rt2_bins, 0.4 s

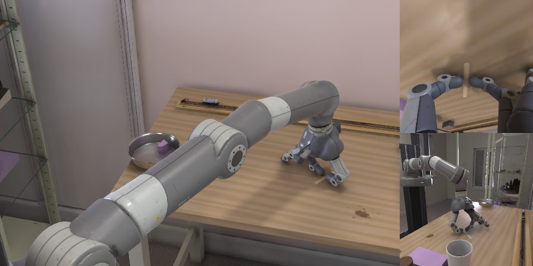R 841 291 5, 20 4 -98, -17 99 0, 11, tips 0 -19 158, 30 125 156, 0 16 160, -30 125 157. Camera -107 -823 1131, 38 74 -56, 88 -48 -4

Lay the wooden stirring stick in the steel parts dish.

0 128 128 128 128 128 128 255 128 131 128 128 128 128 128 123 128 128 128 128
